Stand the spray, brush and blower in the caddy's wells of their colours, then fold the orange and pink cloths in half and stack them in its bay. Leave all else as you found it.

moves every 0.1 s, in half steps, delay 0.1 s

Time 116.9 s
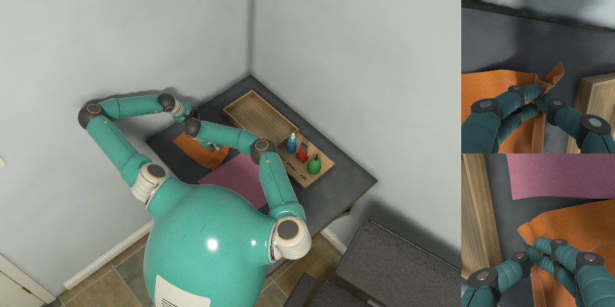C555 R486864517538587532433550445000t500494646i512504647m488506647e527798460 L461864548539587532567450555000t500506645i512496646m488494646e381785490

R493530495495500503500 L493530495495500505500
R489528492493500509500 L489530492492500511500
R489528490487500516500 L489528492487500516500
R491526493482500524500 L491528493483498522500
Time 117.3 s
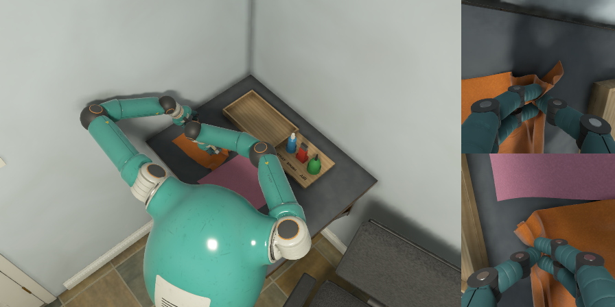C555 R485870515534590528431544443000t500494646i512504647m488506647e526802460 L459870547534590528569456557000t500506645i512496646m488494646e382787491

R495522495478500527500 L495524495478498527500
R498520498478500527500 L496520497478500527500
R500516500478500527500 L500514500478500527500
R502512502478500527500 L504512503478500527500
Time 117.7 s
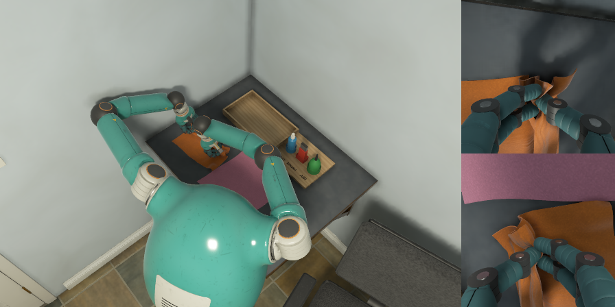C555 R483875514516598513425521437000t500494646i512504647m488506647e531806460 L457875546517598513575479563000t500506645i512496646m488494646e389790497

R505510505480500523500 L506508503480500525500
R507506505485500518500 L506506503485500520500
R504504503492500511500 L504504503492500511500
R502502500 L500504502497500504500
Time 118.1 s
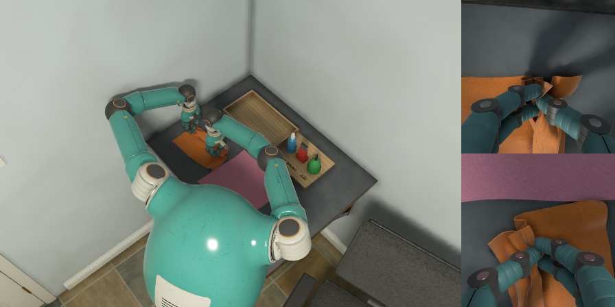C555 R484877514501600500423501436000t500494646i512504647m488506647e533808460 L458876546501600500577499564000t500506645i512496646m488494646e400793503

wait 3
Ri500484492 Lt500480489m500513494
Rt500510493i500495496m500494495 Lt500491494i500505496m500503497
Rt500486499i500517500m500515499 Lt500514500i500483500m500484501
Rt500471500i500530500m500523500 Lt500527501i500471501m500471502
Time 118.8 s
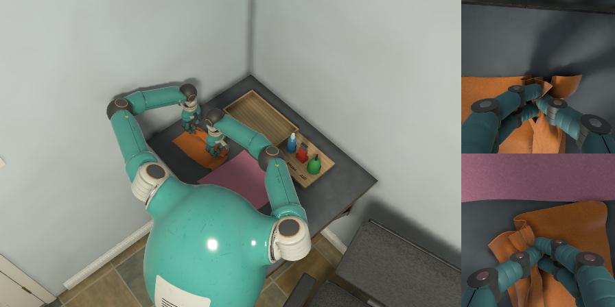C555 R484877514500600500423500436000t500494646i512504646m488506647e534809460 L458876546500600500577500564000t500506645i512496646m488494645e401794504

Rt500467501i500529501m500531501 Lt500532501i500472501m500470502
Rt500472499i500521500m500521500 Lt500521500i500475500m500473500
Rt500481499m500511500 Li500480499m500489499
Rt500494500 Lt500503500i500492500m500498500
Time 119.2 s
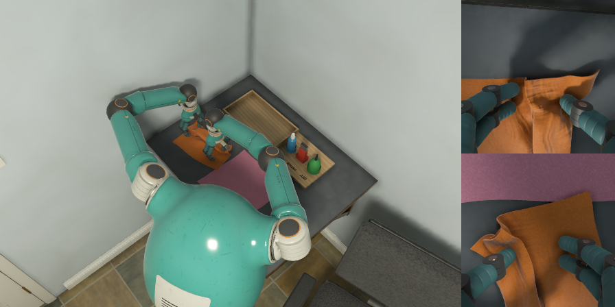C555 R484877514500600500423500436053t500463645i512533647m488534647e534809460 L458877546500600500577500564052t500535645i512468647m488465647e401794504

Rt500503501 Li500499500
Rt500506501 Lt500497500i500504500
Rt500505500 Lt500493499i500506500m500503500
Lt500501500i500502500m500501500
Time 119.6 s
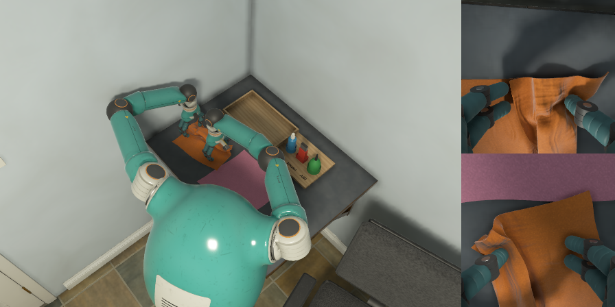C555 R484877514500600500423500436061t500459645i512537646m488537647e534809460 L458877546500600500577500564059t500538645i512461646m488462647e401794504

L500498500t500503500
R500498500
hold
R500498500 L500498500
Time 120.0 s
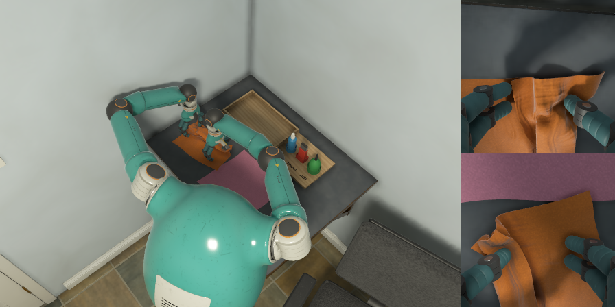C555 R484877514500600500423500436059t500462645i512537646m488537647e534809460 L458876546500600500577500564057t500538645i512463646m488463647e401794504

R500496500 L500496500
R500490500 L500490500
R500484500 L502484500
R500478500 L502478500e500484500
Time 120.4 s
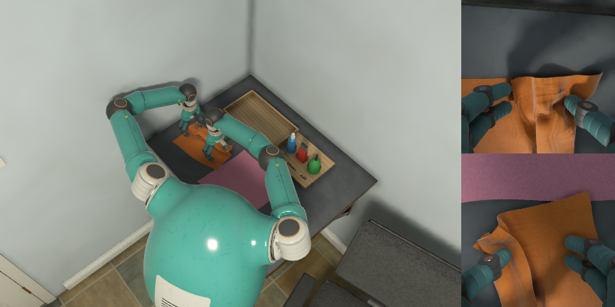C555 R484876514500600500423500436059t500462645i512537646m488537647e534808460 L458875546500600500577500564058t500538645i512463646m488463647e401793504

R500478500 L500478500
R502480500 L498480500
R500482500 L498482500
R500484500 L500486500
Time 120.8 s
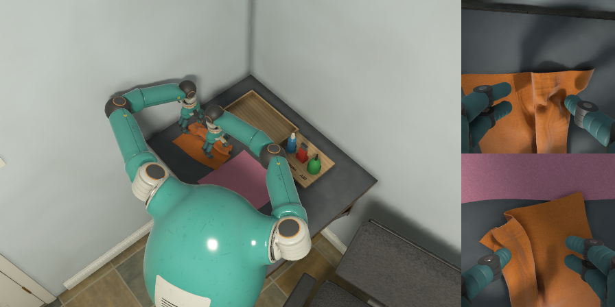C555 R484871514500600500423500436059t500462645i512537646m488537647e535806460 L458871546500600500577500564058t500538645i512463646m488463647e400790503

R500488500 L500490500
R500492500 L500492500
L500494500
R500498500
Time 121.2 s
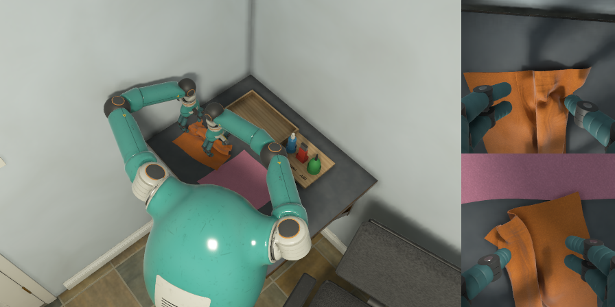C555 R484868515500600500423500436059t500462645i512537646m488537647e536804461 L458868546500600500577500564058t500538645i512463646m488463647e400789503

hold
hold
hold
R519508509 L498506500
R533518519 L494516499
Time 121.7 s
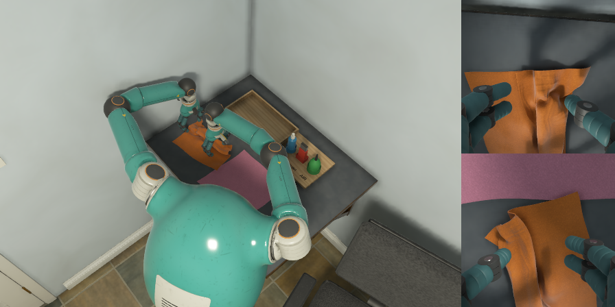C555 R484868515500600500423500436059t500462645i512537646m488537647e536804461 L458868546500600500577500564058t500538645i512463646m488463647e400789503

R533530519 L494530499
R520536513 L496536499
R507534507 L496534497
R502526502500500500500 L498526500
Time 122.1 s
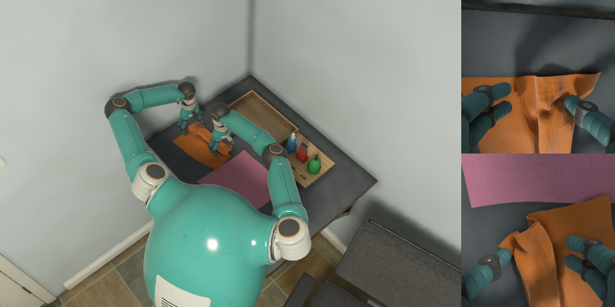C555 R490875518500600500423500436059t500462645i512537646m488537647e537807460 L457874546500600500577500564058t500538645i512463646m488463647e400792503

R500518500 L500518500
R500512500 L500512500
R500506500 L500506500
R500506500
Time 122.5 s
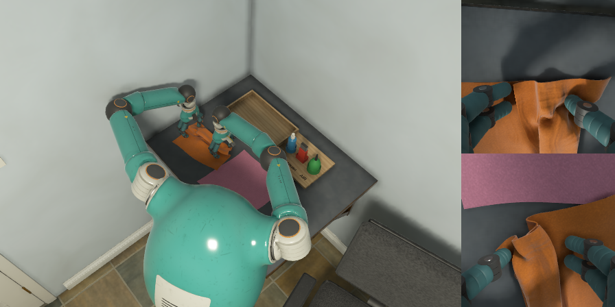C555 R490878518500600500423500436059t500462645i512537646m488537647e536809460 L456877546500600500577500564058t500538645i512463646m488463647e400794503

hold
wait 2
R500504498500502498500t500491500i500510500m500511500 Lt500509500i500490500m500490500
R500504498500504498500t500480500i500521500m500522500 Lt500517500i500479500m500479499
R499504496500504500500t500472499i500533498m500534498 L500502502t500520500i500468498m500467498
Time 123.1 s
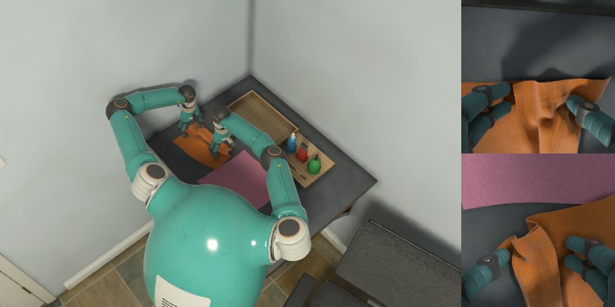C555 R490878518500600500423500437065t500457645i512540646m488538646e536809460 L457878546500600500577500564065t500543645i512460646m488461646e401794503

R495504493500504500500t500465496i500541495m500541495 Lt500525500i500464496m500463496
R493504491500504498500t500475497i500533494m500537493 L498502500t500519501i500466494m500475498
R497502495500506498500i500510500m500520496 L502502502t500514500i500482496m500492500
R501500496t500500501i500495503m500499502 Lt500511498i500501502m500503502
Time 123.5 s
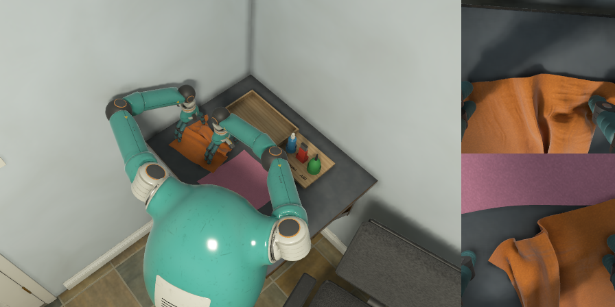C555 R489878517500600500421500439126t500421643i512584642m488583642e537809460 L456878546500600500577500564126t500568647i512419643m488421644e400794503

R501500496500504500500t500504502i500490504m500489505 L503502505t500510496i500509504
R501500496500504500500t500505502 Li500509504
R498500498500504500500i500497501m500495502 Lt500504498m500502501
R498500498500506500500i500497501m500497501 L502500502t500499501
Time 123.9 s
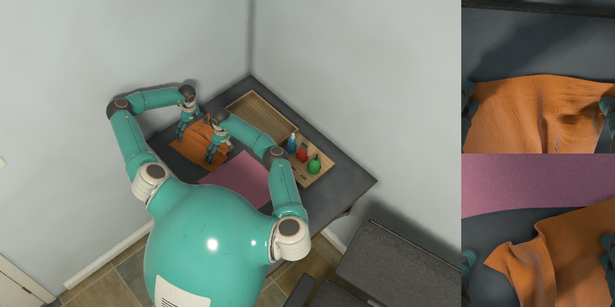C555 R489878516500600500419500442126t500424645i512576646m488576646e538809460 L457878547500600500577500564126t500577644i512425646m488426646e401794504

R499502496 Lt500497502
R499502496500504500500i500498501m500498501 L502500502
R499502496500504500500
R499502496500504500500 Lt500498501
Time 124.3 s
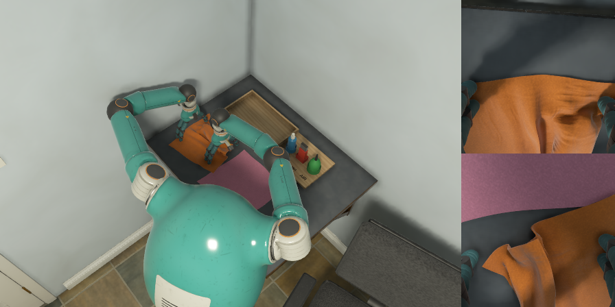C555 R489878515500600500417500444126t500425645i512573647m488574647e539810460 L457878547500600500577500564126t500575645i512426646m488427646e401794504

R499502496500504500500 L500502502
R499502496500504500500m500499500
R497502495500504498500i500501499 L502502502
R497502495500504498500i500502499
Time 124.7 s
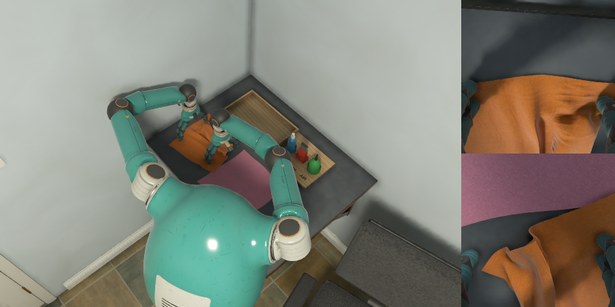C555 R489878515499600500415499447126t500425645i512572647m488573647e540810460 L457878547500600500577500564126t500574646i512426646m488427646e401794504

R497502495500504500500 L499502504
R497502495500504500500i500503499m500501499 L499502504
R497502495500504498500m500502500
R499502496500504498500i500501500 L502502502i500501501
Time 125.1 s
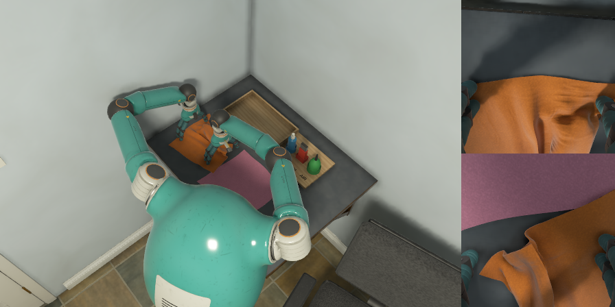C555 R489878514499600500413499450126t500425645i512574646m488572647e540810460 L457878548500600500577500564126t500573646i512426646m488427646e402794504

R499502496500504500500m500502500 L501502504
R499502496500504500500m500502499 Li500501500
R499502496500504500500 Lt500501499i500502500
R499502496500504498500 L502502502
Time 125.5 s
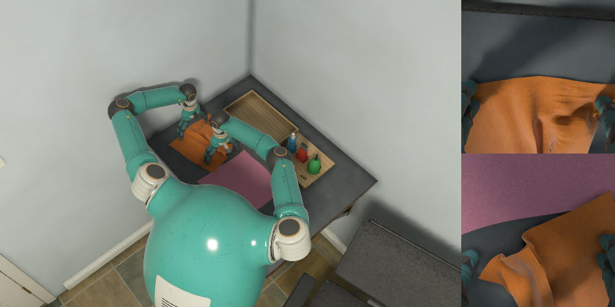C555 R488878513499600500412499453126t500425645i512574647m488574647e541810460 L458878548500600500577500564126t500573646i512426646m488427646e402794504

R498502498500504498500 Lt500502499
L502502502
hold
R498502500 Li500501501
Rm500499500
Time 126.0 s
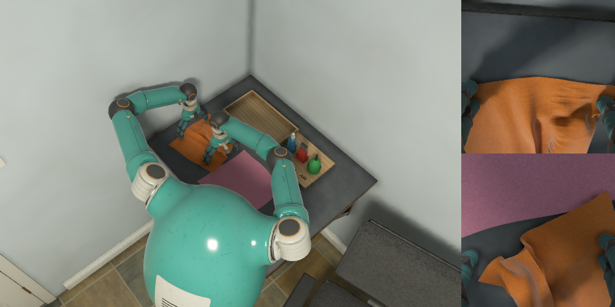C555 R488878512500600500411500455126t500425645i512573647m488575646e541810460 L458878548500600500577500564126t500574645i512427646m488427646e402795504

R498500500t500505500i500496499m500495500 Lt500501500
R500494500t500513500i500489499m500487500
R500486500t500513500i500488500m500488500
R502476502500498500500t500510500i500488500m500488500 L500504500
R501470504500496500500t500507500i500488500m500488500
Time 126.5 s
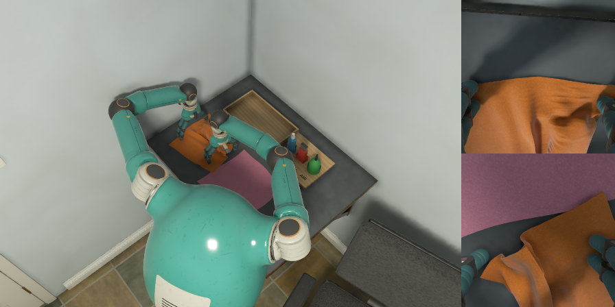C555 R488876512500600500411500455108t500438645i512562647m488562647e542809460 L458878548500600500577500564126t500574645i512427647m488427646e403795504

R503470509500494500500t500505500i500488500m500488500 Li500502500
R502476510500492500500t500505500i500488500m500488500 L500506500
R502486510500492500500t500506500i500488500m500488500
R501496508500494500500t500507500i500488500m500488500
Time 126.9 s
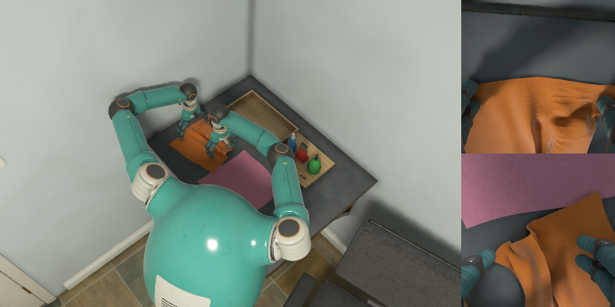C555 R489870514500600500413500450086t500445646i512548647m488548647e542806461 L458878548500600500577500564126t500574645i512427646m488427646e403795504

R501502508500496500500t500509500i500495500m500495500 Li500502501
R501502508500496500500t500509500i500495500m500495500
R501502506500494500500t500509500
R501502506500494500500t500504500i500499500m500499500
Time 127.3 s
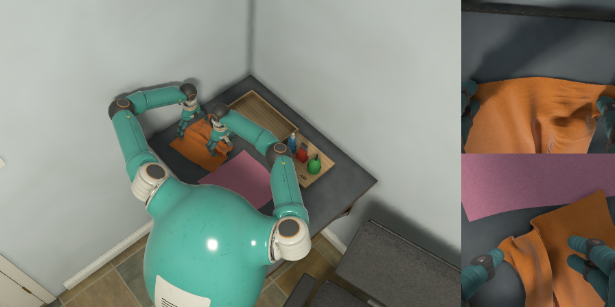C555 R489870515500600500415500447068t500455646i512539647m488539647e540805461 L458878548500600500577500564126t500574645i512427646m488427646e402795504

R501504508500494500500t500504500i500494500m500494500
R501504508500496500500t500503500i500499500m500499500
R501504508500496500500t500506500i500496500m500496500
R501502506500494500500t500503500i500501500m500501500
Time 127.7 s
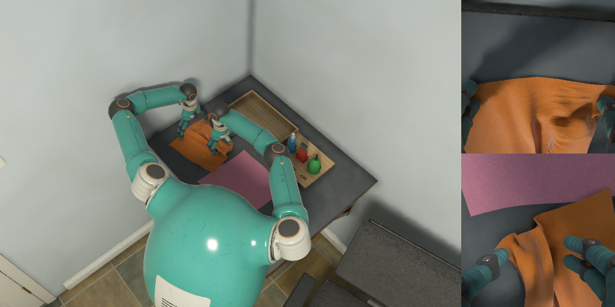C555 R489871517500600500417500444059t500460646i512536647m488536647e539805461 L458878548500600500577500564126t500574645i512427646m488427646e402795504

R501502506500494500500
R501502506500494500500m500502500
R501504508500496500500 Li500503502
R501504508500496500500
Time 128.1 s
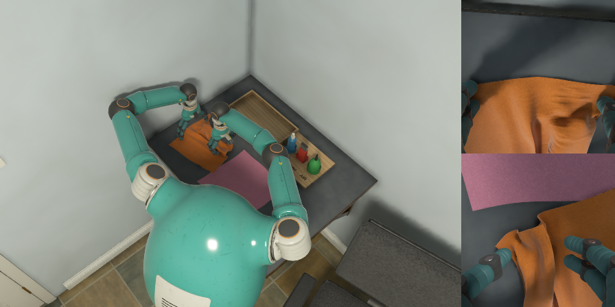C555 R489871518500600500420500440057t500462646i512536647m488536647e537805461 L458878548500600500577500564126t500574645i512427646m488427646e402795504

R501502508500494500500
R501502506500494500500
R501502506500496500500
R501506506500496500500
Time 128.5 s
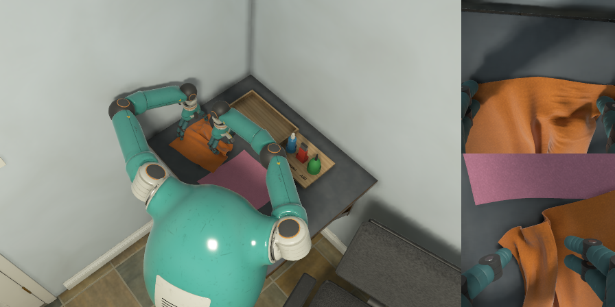C555 R490872519500600500422500437058t500462646i512536647m488537647e535805460 L458878548500600500577500564126t500574645i512427647m488427646e403795504

R499512506
R500520502
R500524500 Li500503500
R500524500
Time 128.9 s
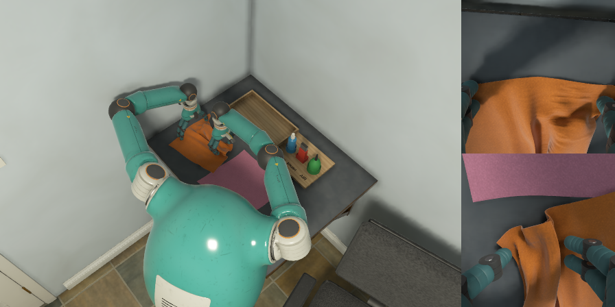C555 R490875520500600499423500436058t500462646i512536647m488537647e533806460 L458878548500600500577500564126t500574645i512427647m488427646e403795504

R500520502 Lt500500501
R500514502 Lt500500501
Lt500500499
R502506500 Lt500500499
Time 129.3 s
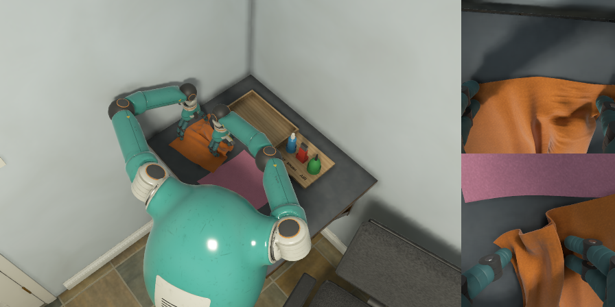C555 R490878520500600500423500436058t500462646i512537647m488537646e532808459 L458878548500600500577499564126t500574646i512428647m488427646e402794504

Li500501501
Ri500501500
hold
R500496500 Li500501501
R500486498t500499500
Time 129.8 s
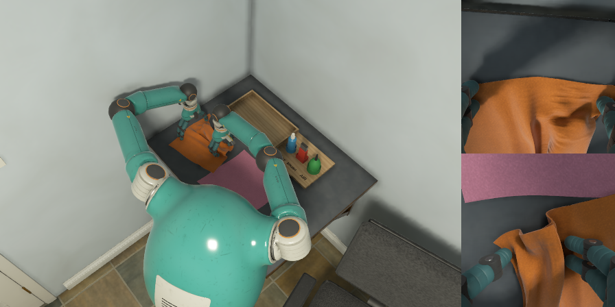C555 R490878520499600500423499436058t500462646i512537646m488537646e532808460 L458878548500600500577500564126t500574645i512428647m488427646e403795504

R498486488
R495494479 Lt500501500i500501500
R495510483
R497520491
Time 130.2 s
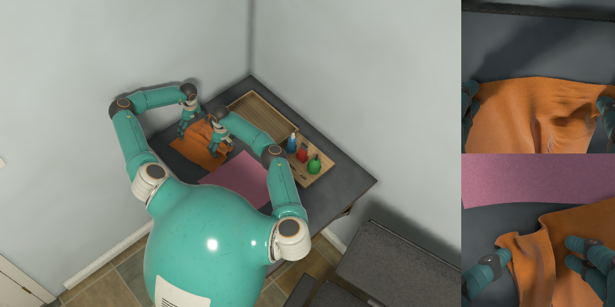C555 R489876517500600500423500436059t500462646i512537646m488537647e536808460 L458878548500600500577500564126t500574645i512428647m488427646e403795504

R498518498t500501500
hold
Rt500501500 Li500499500
hold
Rt500496500i500505500m500504500
R500508500t500486500i500515500m500515500
Rt500474499i500526499m500526499
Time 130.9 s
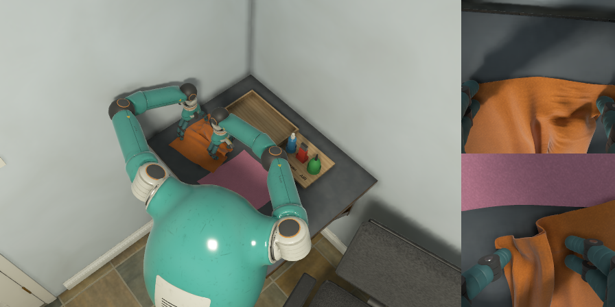C555 R489878516500600500423500436059t500461645i512538646m488537646e537809460 L458878548500600500577500564126t500574646i512428647m488427646e403795504

R502508498t500465497i500534497m500535497
R497508493498502500500t500471497i500540494m500545493
Rt500488501i500526496m500540491
R498504498500502498500t500499502i500506500m500524491
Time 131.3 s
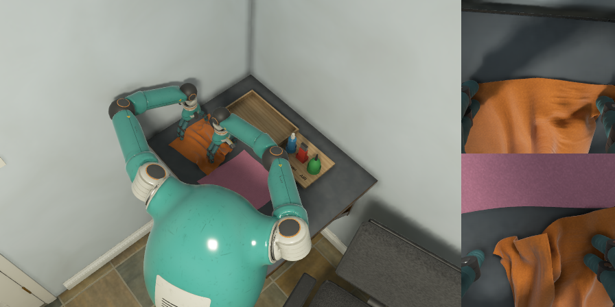C555 R489878516499600499422499437126t500427644i512572645m488569646e537809460 L458878549500600500577500564126t500574646i512427647m488427646e403795504

Rt500500502i500493504m500501500 Li500499499
R502502498500502500500t500500501i500491504m500490505
R503502496500504502500t500501500i500494502m500489505
Rt500502500i500494502m500494502
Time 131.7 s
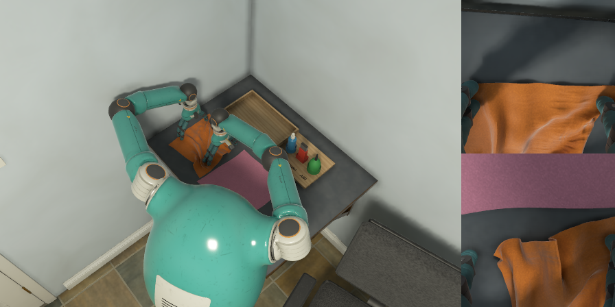C555 R489878516500600500422500438126t500423645i512579645m488584643e537809460 L458878548500600500577500564126t500574646i512427647m488427646e403795504

R504504499500504500500t500503501i500495502m500497500
R504504499500504498500t500503501i500496502m500498499
R504504501500504498500m500498498
R504506501500504498500i500496502m500497498 Lt500502499i500499500
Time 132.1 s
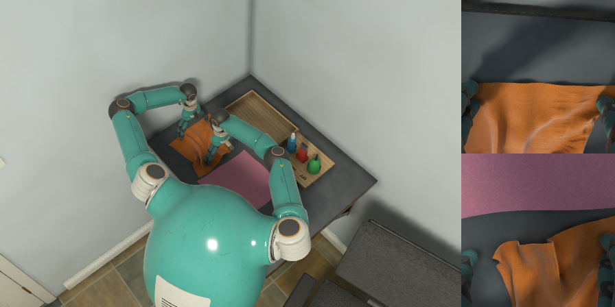C555 R489878515499600500420499440126t500424645i512575646m488579646e539809460 L458878548500600500577500564126t500574646i512427646m488427646e403795504

R504506499500504500500m500494498 Lm500501501
R504504499500506500500i500495502
Ri500494502m500499502
R502506498500506498500m500502502 Lt500501500
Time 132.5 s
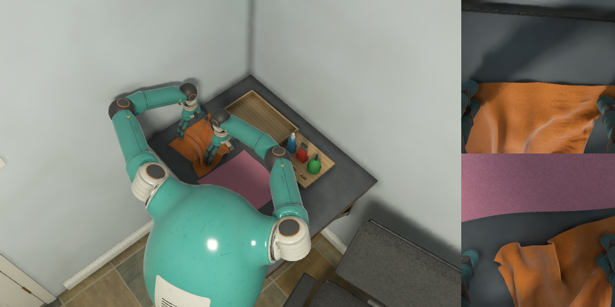C555 R489878515499600500419499442126t500425645i512575646m488572644e540810460 L458878548500600500577500564126t500575645i512427647m488427647e403795504

R504506499500506498500
R504506499500506500500m500500501
R502506498500506500500t500501501i500494502
R502506498500506498500 Lt500500499
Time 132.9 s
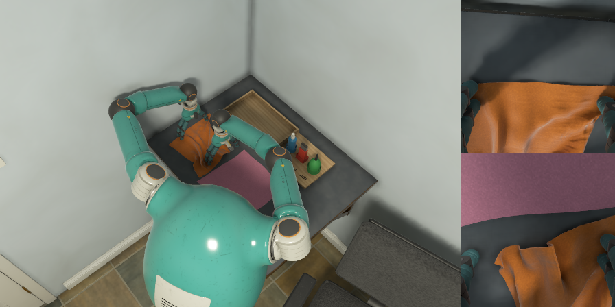C555 R490878514499600500417499444126t500425645i512575646m488574646e540810460 L458878548500600500577500564126t500575645i512427647m488427647e403795504

R504506499500508498500 Lt500500499m500501500
hold
R504506501500506500500 Lt500500501
R502506500500508498500 Lm500501500
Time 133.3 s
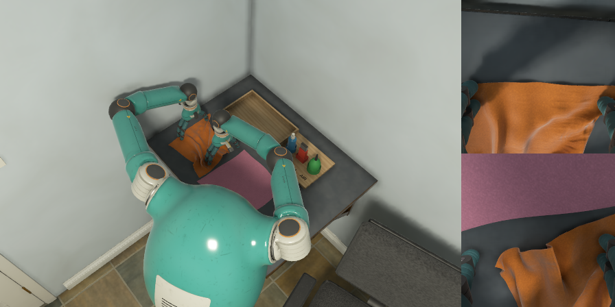C555 R490878514499600500415499447126t500425646i512574647m488574646e541810460 L458878548500600500577500564126t500575645i512427646m488427647e403795504

R502508498500508498500
R502508498498508500500m500500501
Lt500499500
R502508500500504498500m500499501
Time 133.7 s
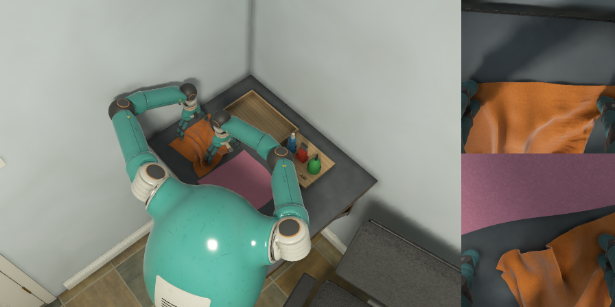C555 R490878514499600500413499450126t500425646i512573647m488575646e542810460 L458878548500600500577500564126t500574646i512427647m488427647e403795504

Rt500501500
R502508500i500497501
R502506500t500504500i500494500m500495500 Lm500501500
R502498500t500512500i500488500m500487500
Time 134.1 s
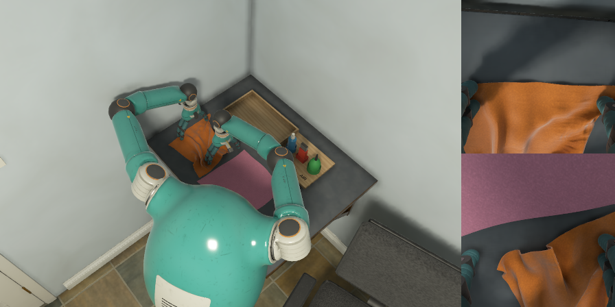C555 R490878514499600500413499451126t500425646i512573647m488575647e542810460 L458878548500600500577500564126t500574645i512427646m488427646e403795504

R502488500t500512500i500488500
R500476502500500500500t500511500i500488500m500488500e502494500
R498470502500498500500t500507500i500489500m500489500 Li500500501m500501501
R498470500500496500500t500506500i500489500m500489500
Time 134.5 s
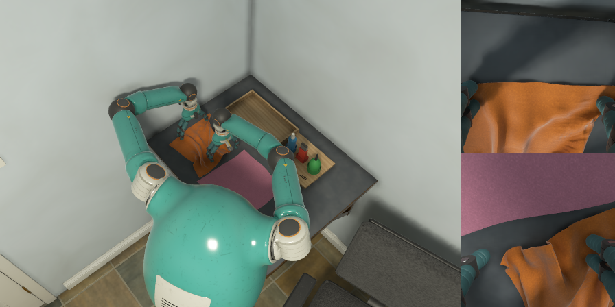C555 R490875514500600499413499452104t500439646i512558647m488560647e542809460 L458878549500600500577500564126t500574645i512426646m488427646e403795504

R498474500500496500500t500505500i500488500m500489500
R498484502500496500500t500506500i500488500m500489500 Li500501500
R498496502500496500500t500507500i500488500m500489500
R496502501t500508500i500488500m500489500
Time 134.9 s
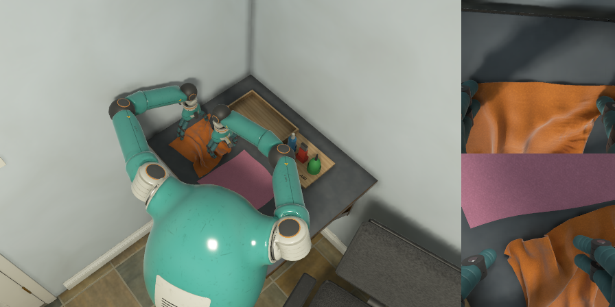C555 R490870514500600500414500449083t500446646i512544647m488547647e543807461 L458878549500600500577500564126t500574645i512427647m488427647e403794504

R496502501500496500500t500509500i500488500m500488500
Rt500509500i500495500m500488500
R496502501500496500500t500509500i500495500m500495500 Li500501500
R496502501500496500500t500509500m500495500
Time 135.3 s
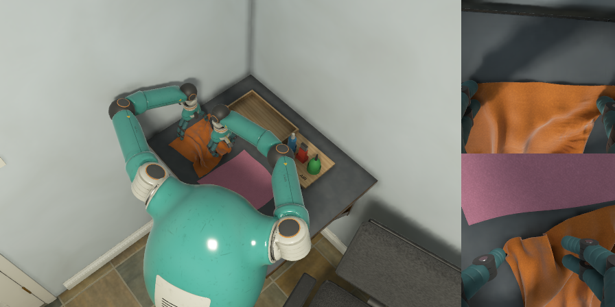C555 R489870514500600500415500447060t500456646i512533647m488533647e542806461 L458878549500600500577500564126t500574645i512427647m488427647e403795504

R496502501500496500500t500511500
R496502501500496500500t500507499i500493499m500492499
R496502501t500503500i500499500m500499500
R496500501500496500500t500502500m500501500
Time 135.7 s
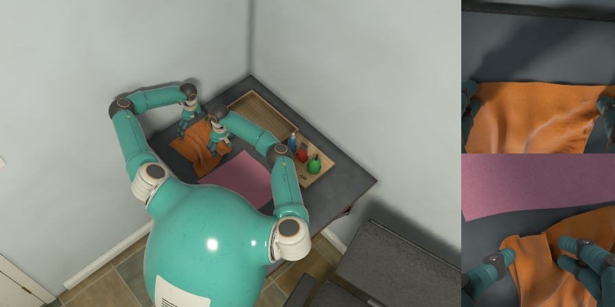C555 R488871514500600500417500444044t500467646i512528646m488528647e541806460 L458878549500600500577500564126t500574645i512427646m488427647e403795504

R496500501t500502500
R498502502500496500500
R498502502500496500500
R496502501500496500500 Li500502501
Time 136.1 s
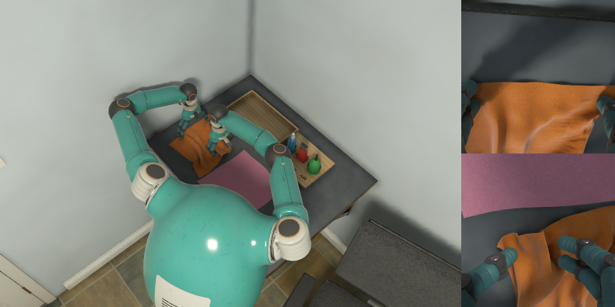C555 R488871514500600500419500442044t500469646i512530647m488530647e540806460 L458878549500600500577500564126t500574645i512427646m488427647e403795504

R496500501
R496502501500496500500
R496502501
R496502501500496500500
